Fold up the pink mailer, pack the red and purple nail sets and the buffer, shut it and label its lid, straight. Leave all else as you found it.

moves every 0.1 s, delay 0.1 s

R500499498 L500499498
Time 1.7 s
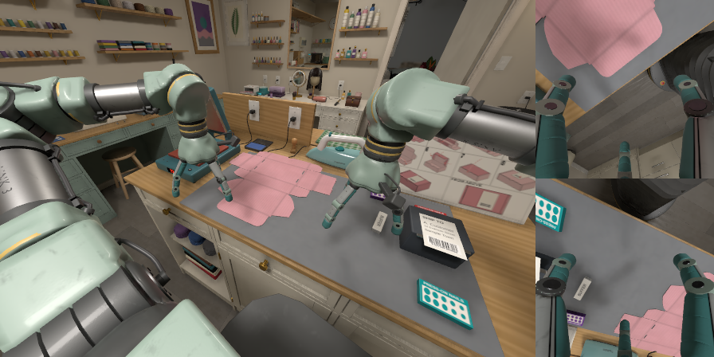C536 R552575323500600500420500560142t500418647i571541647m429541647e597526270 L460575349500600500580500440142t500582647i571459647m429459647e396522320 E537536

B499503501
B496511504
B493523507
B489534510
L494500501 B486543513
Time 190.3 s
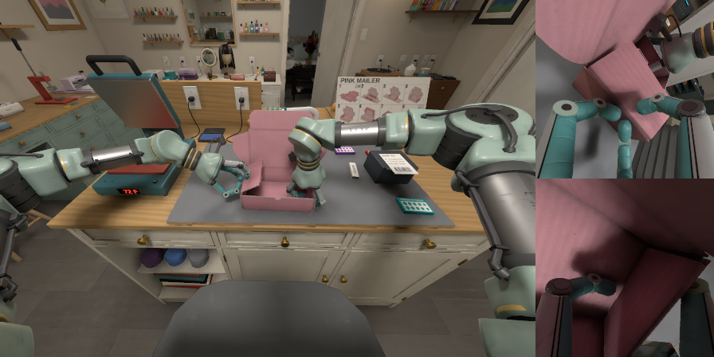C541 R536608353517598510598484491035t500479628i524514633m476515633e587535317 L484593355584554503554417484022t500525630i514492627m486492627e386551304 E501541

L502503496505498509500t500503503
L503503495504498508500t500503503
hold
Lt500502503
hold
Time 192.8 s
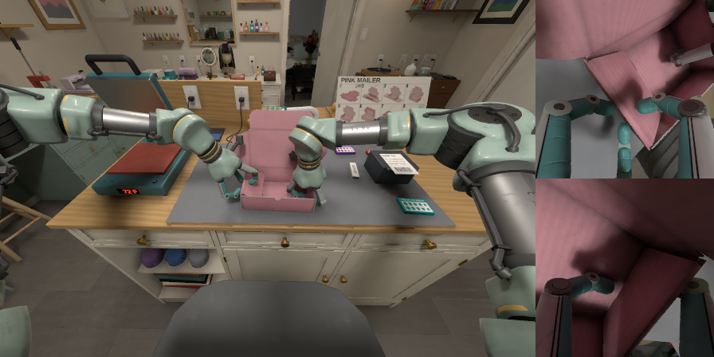C541 R536607353517598510598484491037t500476630i524514632m476514633e587534316 L484597354544589515590458487032t500526631i520488630m480488630e401523308 E501541

L502508500501496523500t500501501i502499501m497500502e549471510
L501508499501496521500i502499501m497500502e545481510
L501505499501497515500i502499501e532490508
L500503499t500500501i502499501m498500501
hold
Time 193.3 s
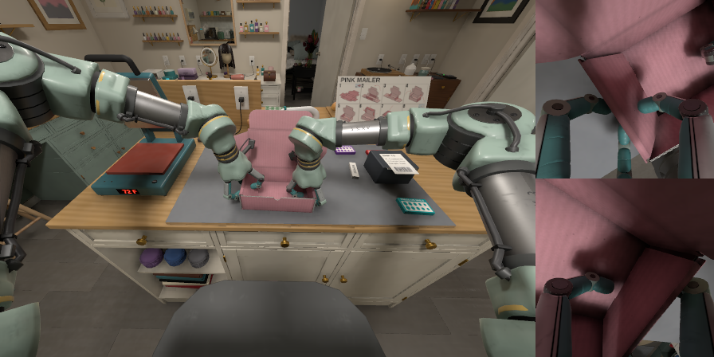C541 R535607353517598510598484491037t500476630i524514632m476514633e587534316 L483599354518597518598483491037t500528632i522487632m478486632e417512311 E501541

hold
hold
Li501500500m499500500
L500501499500500502500
L500504499500499506500
L499509500501498510500t500501500m499500500e521502508
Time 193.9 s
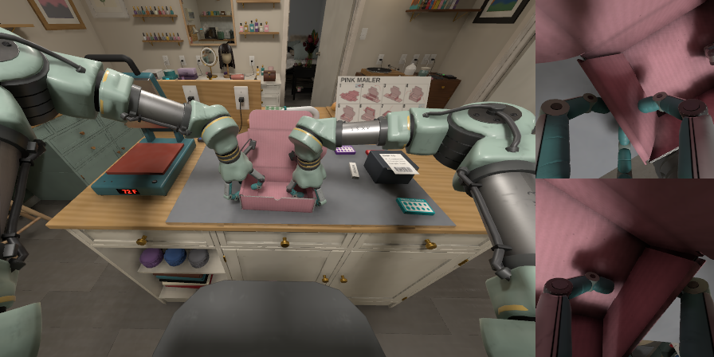C541 R536607353517598510598484491037t500476630i524514632m476514633e587534316 L483600354516597518599485492039t500528633i524486632m477486632e419511312 E501541

L500512500501498512500i501499500m498499500e525505510
L500515500501497512500t500499500i496502500m504502500e525507511
L500513499500498510500m504502500e523507510
L499511499500498508500t500499500
L499507499499499504500t500499500i499501500m504503500
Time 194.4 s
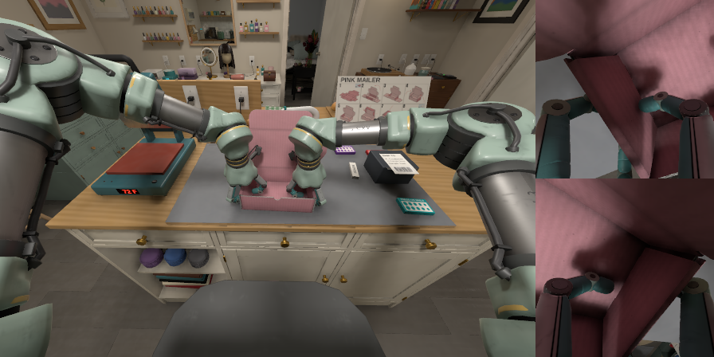C541 R536607353517598510598484491037t500476630i524514632m476514633e587534316 L483604354502598519600499495037t500529632i522487632m478487632e427512315 E501541

L498504499498500501500i502500500
L498501500497501499500m504503500
L497500500497501498500m504503500
L497500500497500497500m504503500
L497500500497500497500t500503501m504503500
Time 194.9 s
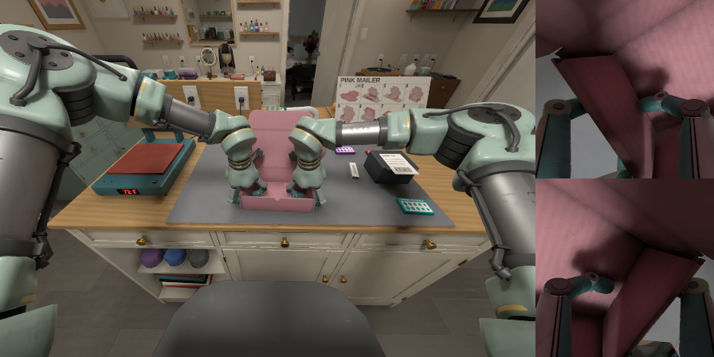C541 R536607353517598510598484491037t500476630i524514632m476514633e587534316 L483606354499599516600502494035t500530633i522488632m482489633e429513316 E501541

L497501499497500497500t500502500m505504499
L497501499497501497500m505504499
L497501499497501497500m505504500
L498501500497500497500m504503500
L498501500498500497500m505503500
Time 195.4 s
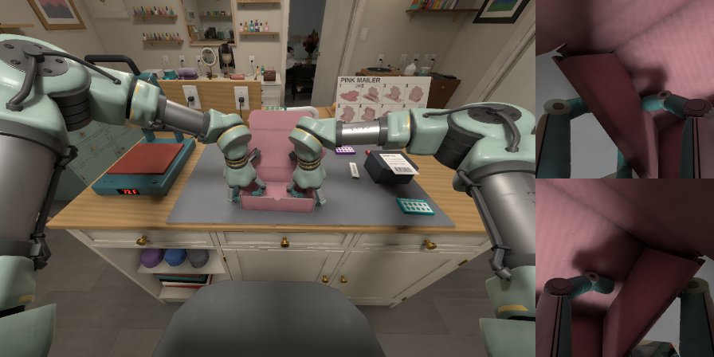C541 R536607353517598510598484491037t500476630i524514632m476514633e587534316 L482607354504599512600497494033t500533633i522488632m488492633e426515316 E501541

L498501500499500497500m505504499
L497501499m505504499
L497501499m505504499
Lt500496500i498501499m503503497
L498501499t500492498i493503497m506505494
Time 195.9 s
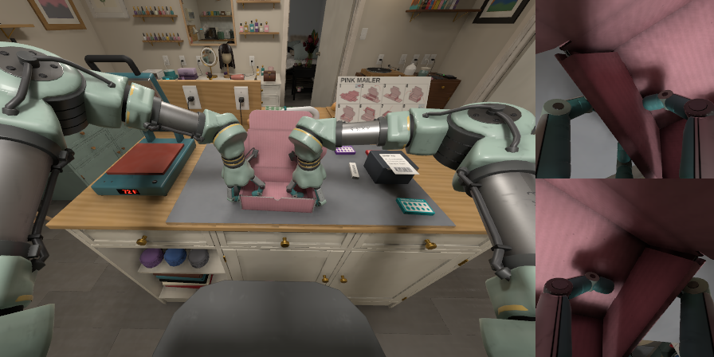C541 R536607353517598510598484491037t500476630i524514632m476514633e587534316 L482607354507599510600493494030t500535633i522488632m493495634e423517316 E501541

Lt500489496i490506494m509507490
Lt500488496i491505495m509507491
Lt500489496
Li498501500
hold
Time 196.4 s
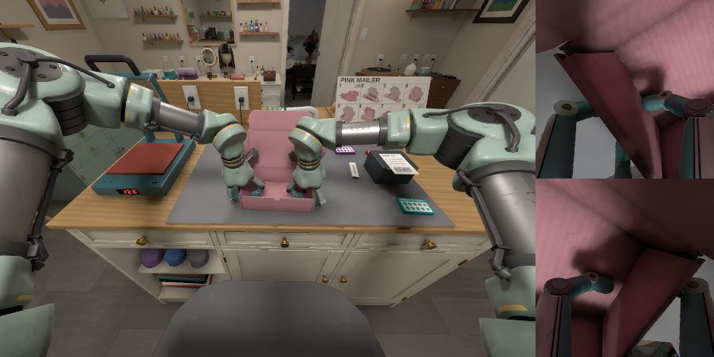C541 R535607353517598510598484491037t500476630i524514632m476514633e587534316 L481607354508599510600493494020t500534633i513493627m498494631e423517316 E501541

Rt500496503
Rt500495503
Rt500495504 L497501500500500499500t500485494i494503496m511511488
Rt500494504 L497500500500501497500t500481491i489506492m515513483
Rt500494505 L496499500500501496500
Rt500493505 L497498499500501496500t500481489i488506491m516514482
